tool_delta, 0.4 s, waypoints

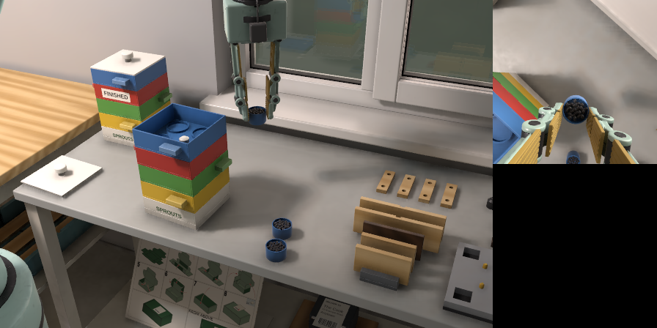R 7 530 1098, 1 100 1, 99 -1 12, 40. Base. Camera 739, -2 52 85, 100 3 0

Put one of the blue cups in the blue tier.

R495416431501499491497 B500500500
